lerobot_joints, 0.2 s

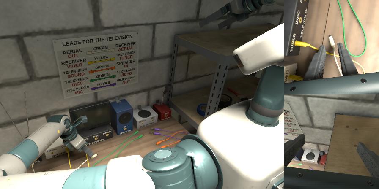R joints 3 126 33 120 105 -53 -127, 551 -329 621, 79 14 -59, 7 -99 -14, 128. L joints 64 61 -77 103 -91 63 -36, 588 303 61, 11 -39 -91, -96 -29 0, 30. Torso joints 812. Base. Camera -127 425 817, 74 -43 -52, -48 -87 3
{"right_j1.pos": 2.5, "right_j2.pos": 125.5, "right_j3.pos": 32.7, "right_j4.pos": 120.2, "right_j5.pos": 104.8, "right_j6.pos": -52.9, "right_j7.pos": -127.3, "right_grip.pos": 100, "left_j1.pos": 63.8, "left_j2.pos": 61.1, "left_j3.pos": -77.1, "left_j4.pos": 103.0, "left_j5.pos": -90.6, "left_j6.pos": 63.0, "left_j7.pos": -35.8, "left_grip.pos": 23, "t1.pos": 811.6, "forward.pos": 0.0, "left.pos": 0.0, "turn_left.pos": 0.0}

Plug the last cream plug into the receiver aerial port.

{"right_j1.pos": 2.5, "right_j2.pos": 125.6, "right_j3.pos": 32.7, "right_j4.pos": 120.2, "right_j5.pos": 104.8, "right_j6.pos": -52.9, "right_j7.pos": -127.3, "right_grip.pos": 100, "left_j1.pos": 63.6, "left_j2.pos": 61.0, "left_j3.pos": -77.2, "left_j4.pos": 103.1, "left_j5.pos": -91.1, "left_j6.pos": 62.6, "left_j7.pos": -34.8, "left_grip.pos": 23, "t1.pos": 811.6, "forward.pos": 0.0, "left.pos": 0.0, "turn_left.pos": 0.0}
